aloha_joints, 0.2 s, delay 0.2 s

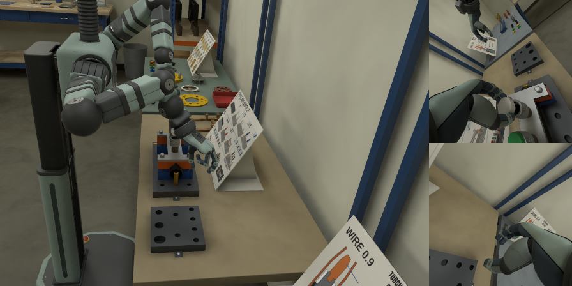R joints 170 89 26 126 84 22 -32, 408 -430 250, 0 0 -100, 90 -43 0, 40, tips 13 13 105, 20 66 106, 6 65 105, -9 34 55. L joints 136 -6 49 123 13 14 -29, 352 -103 211, 0 0 -100, -49 87 0, 28, tips 12 -19 104, 20 -59 105, 6 -60 105, -8 -36 47. Torso joints 819. Base. Camera 259 -1331 808, 17 87 -46, 98 -15 8
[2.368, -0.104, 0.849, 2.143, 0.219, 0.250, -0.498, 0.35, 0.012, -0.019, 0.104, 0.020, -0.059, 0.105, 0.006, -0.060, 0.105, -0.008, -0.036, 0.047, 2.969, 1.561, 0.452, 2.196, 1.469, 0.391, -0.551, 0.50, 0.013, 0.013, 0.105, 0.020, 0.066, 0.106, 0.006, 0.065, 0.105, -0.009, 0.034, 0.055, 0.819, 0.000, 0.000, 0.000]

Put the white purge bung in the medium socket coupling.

[2.359, -0.128, 0.849, 2.133, 0.229, 0.255, -0.488, 0.16, 0.013, -0.031, 0.101, 0.019, -0.053, 0.104, 0.005, -0.056, 0.104, -0.008, -0.036, 0.047, 2.970, 1.561, 0.452, 2.196, 1.469, 0.391, -0.552, 0.50, 0.013, 0.013, 0.105, 0.020, 0.066, 0.106, 0.006, 0.065, 0.105, -0.009, 0.034, 0.055, 0.819, 0.000, 0.000, 0.000]
